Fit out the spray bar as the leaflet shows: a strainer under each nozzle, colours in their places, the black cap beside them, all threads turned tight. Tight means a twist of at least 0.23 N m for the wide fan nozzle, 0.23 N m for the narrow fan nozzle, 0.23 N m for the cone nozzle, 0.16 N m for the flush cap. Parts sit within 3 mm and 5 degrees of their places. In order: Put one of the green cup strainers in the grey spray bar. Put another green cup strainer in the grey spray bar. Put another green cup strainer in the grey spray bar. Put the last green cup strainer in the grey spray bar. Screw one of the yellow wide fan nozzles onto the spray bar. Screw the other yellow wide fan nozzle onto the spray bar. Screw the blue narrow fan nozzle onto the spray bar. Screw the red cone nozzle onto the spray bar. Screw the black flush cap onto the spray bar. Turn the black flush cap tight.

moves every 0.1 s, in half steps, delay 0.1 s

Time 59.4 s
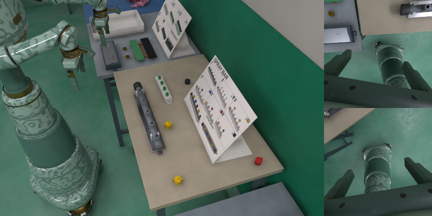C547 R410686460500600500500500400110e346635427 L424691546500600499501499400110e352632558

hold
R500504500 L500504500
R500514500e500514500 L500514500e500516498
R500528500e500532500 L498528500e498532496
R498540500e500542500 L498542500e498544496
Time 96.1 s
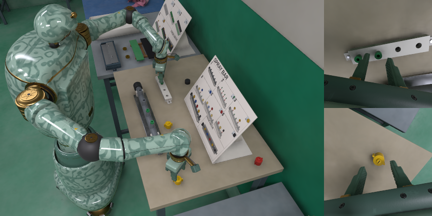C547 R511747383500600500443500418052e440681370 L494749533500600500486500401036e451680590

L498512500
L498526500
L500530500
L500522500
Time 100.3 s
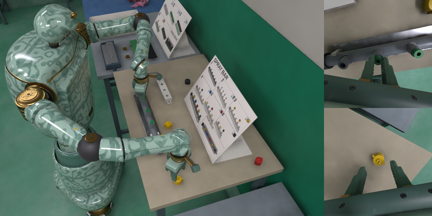C547 R511747383500600500443500418052e440681370 L471742485500600500486500401016e469673557

L500498500500500500520
hold
hold
L498500502
L500490502
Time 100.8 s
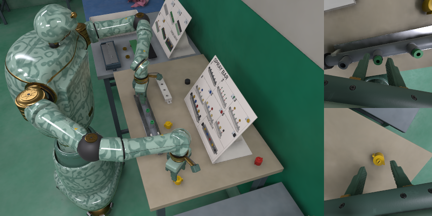C547 R511747383500600500443500418052e440681370 L472742485500600500486500401036e469673557

L500474504
L506462523
L518460556
L526470582
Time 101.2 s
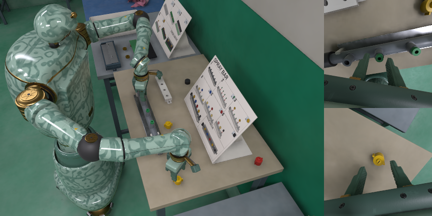C547 R511747383500600500443500418052e440681370 L473737489500600500486500401036e467669563

L529484595
L532494597
L532500597
L532502599
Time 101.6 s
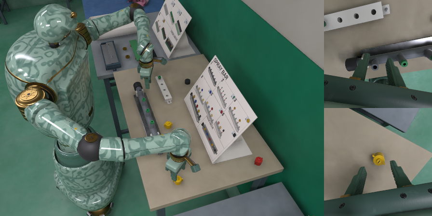C547 R511747383500600500443500418052e440681370 L479733509500600500486500401036e458670580

L530504599
L530510599
L530518597
L529532589
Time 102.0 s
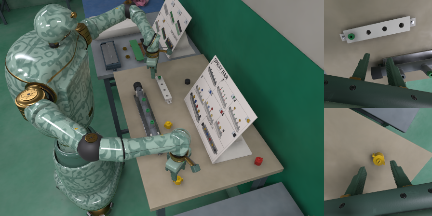C547 R511747383500600500443500417052e440681370 L486735529500600499486499401036e448674593

L526550578
L518558556
L508552531
L501534512
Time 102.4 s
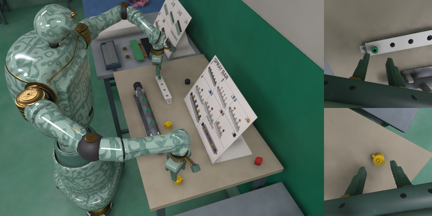C547 R511747383500600500443500418052e440681370 L490746544500600500486500401036e443679598

L500514502
hold
hold
hold
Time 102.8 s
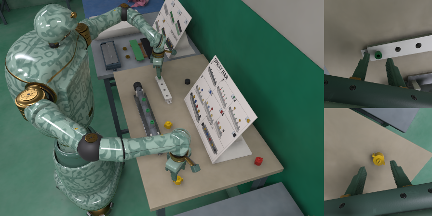C547 R511747383500600500443500418052e440681370 L491749545500600500486500401036e443680598

hold
L498514500
L498528500
L498530500
L500522500
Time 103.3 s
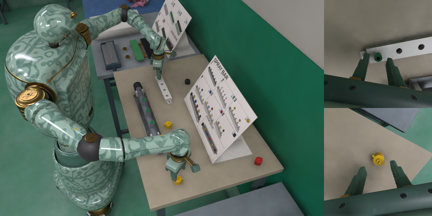C547 R511747383500600500443500417052e440681370 L491753545500600500487500401036e443682597

L498512500
hold
hold
L500498500500500500477
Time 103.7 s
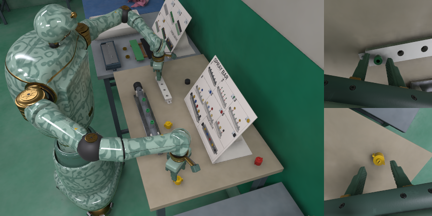C547 R511747383500600500443500417052e440681370 L490755545500600500486500401036e443683597

hold
hold
hold
L498496500
L498486500500500500495
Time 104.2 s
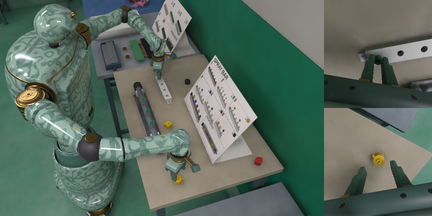C547 R511747383500600500443500418052e440681370 L491755545500600500486500401016e444683597

L500470500
L500448500
L494432494
L480424472
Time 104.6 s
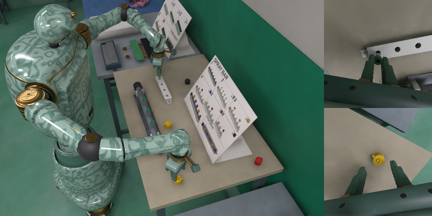C547 R511747383500600500443500418052e440681370 L490745544500600500486500401016e443679598

L466426447
L454444426
L449464416
L443478411
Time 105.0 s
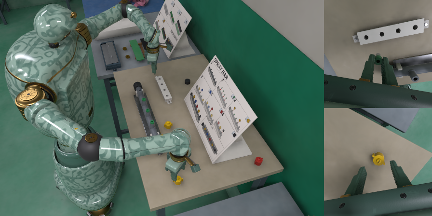C547 R511747383500600500443500418052e440681370 L482733530500600500486500401016e448673594

L441486409
L441490409
L445496415
L455498432
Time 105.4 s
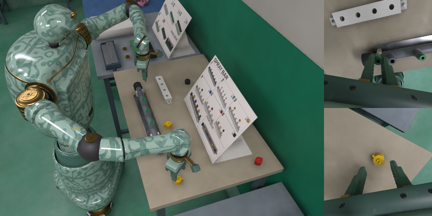C547 R511747383500600500443500418052e440681370 L470731511500600501487501401016e457668582

L468500451
L482500474498500500500
hold
hold
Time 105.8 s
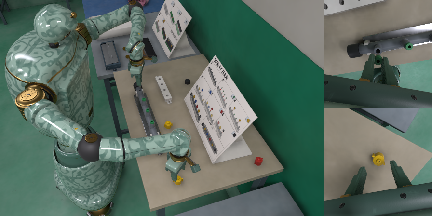C547 R511747383500600500444500417052e440681370 L466731504500600500486500401016e461667576

hold
hold
L500508502
L500518502
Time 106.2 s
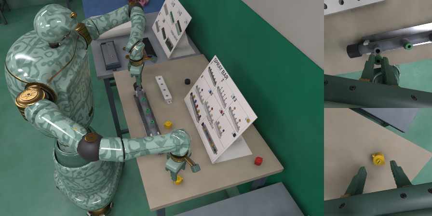C547 R511747383500600500443500417052e440681370 L466731505500600500486500401016e461668576

L500528502
L498534500
L498534500
L498530500
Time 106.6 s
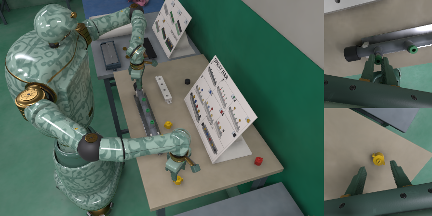C547 R511747383500600500443500418052e440681370 L466738505500600500486500401016e461672576

L500522500
L500516500
hold
hold
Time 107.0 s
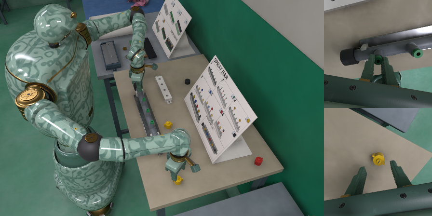C547 R511747383500600500443500418052e440681370 L466742505500600500486500401016e462674576

hold
R498516500
R496534500
R496552498
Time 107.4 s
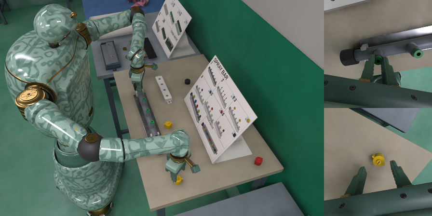C547 R511750383500600500443500418052e440683370 L466742505500600500486500401016e462674576

R498560498
R498548500
R498530500
R498512500
